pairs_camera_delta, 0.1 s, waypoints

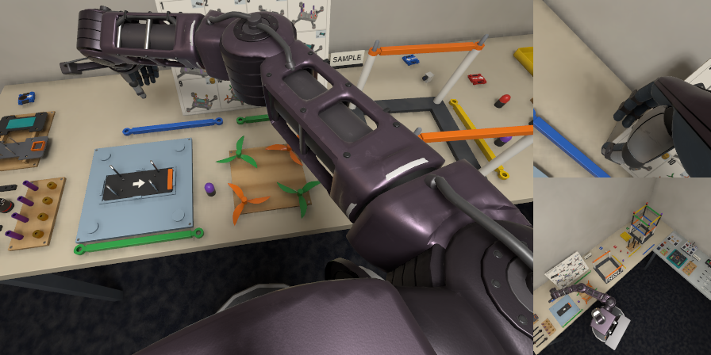R -283 -206 599, 0 49 87, -23 -85 48, 27, tips 13 19 104, 18 59 105, 4 59 105, -11 60 103, -23 61 91. Base. Head -23 60. Camera 1330, 0 -49 -87

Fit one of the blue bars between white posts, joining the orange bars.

position x=+7 y=+15 z=+30 rotation rx=+0.0 ry=-0.2 rz=-0.5 grip=+1 thumb thumb_x=+0 thumb_y=+0 thumb_z=+0 index index_x=+0 index_y=+0 index_z=+0 middle middle_x=+0 middle_y=+0 middle_z=+0 ring ring_x=+0 ring_y=+0 ring_z=+0 little little_x=+0 little_y=+0 little_z=+0 | base forward=-1 left=+0 turn_left=+0.0
